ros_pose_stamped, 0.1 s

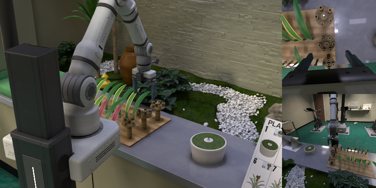R 564 -3 211, -1 -1 -100, -18 -98 1, 99. Base. Camera -988 -831 999, 80 44 -41, 47 -88 -2
pose: {position: {x: 0.5639, y: -0.0026, z: 0.2107}, orientation: {x: 0.996, y: -0.089, z: -0.006, w: 0.004}}
gripper: {position: 0.0990}
base: {forward: 0.0000, left: 0.0000, turn_left: 0.000}

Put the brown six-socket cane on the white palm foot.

pose: {position: {x: 0.5707, y: 0.0050, z: 0.2054}, orientation: {x: 0.996, y: -0.093, z: -0.002, w: -0.002}}
